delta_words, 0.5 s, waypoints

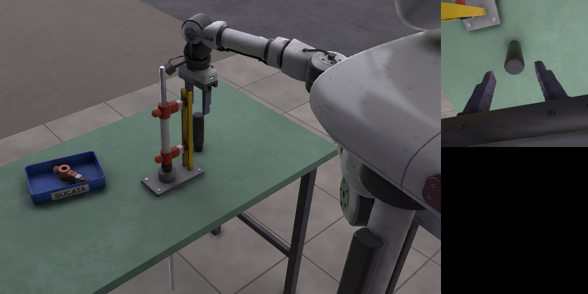R -45 715 1202, 0 100 0, -68 0 73, 58. Base. Camera 871, 1 58 81, 100 -3 0

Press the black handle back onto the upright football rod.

R right 1 down 99 near 1
